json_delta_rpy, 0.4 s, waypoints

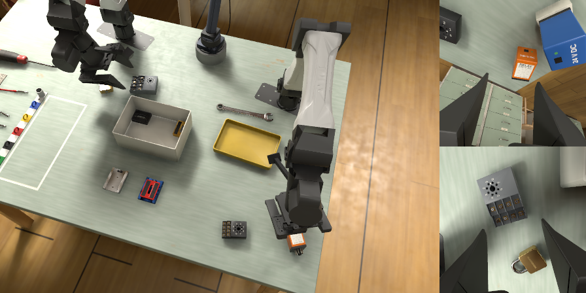R 244 -153 60, -17 28 -94, 95 29 -9, 75. L 432 439 88, 30 21 -93, -60 80 -1, 64. Camera 745 414 904, -43 -22 -87, -47 89 1

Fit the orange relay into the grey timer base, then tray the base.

{"right": {"position": {"x": -9.0, "y": 12.0, "z": -1.1}, "rotation": {"roll": -4.4, "pitch": -3.3, "yaw": 7.5}}, "left": {"position": {"x": -8.3, "y": 23.4, "z": -15.7}, "rotation": {"roll": 0.1, "pitch": -0.4, "yaw": 3.8}}}
